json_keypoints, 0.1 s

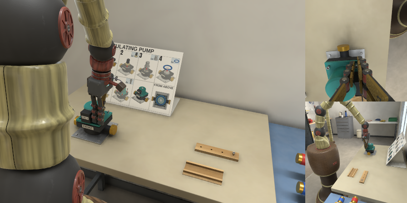R 453 334 99, -3 11 -99, -97 -25 0, 8. Base. Camera -78 -266 618, 72 49 -49, 58 -81 4
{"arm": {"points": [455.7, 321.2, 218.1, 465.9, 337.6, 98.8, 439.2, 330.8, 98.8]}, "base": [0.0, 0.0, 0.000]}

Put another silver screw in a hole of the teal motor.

{"arm": {"points": [455.1, 321.3, 215.1, 461.7, 336.9, 95.9, 442.4, 331.9, 95.8]}}
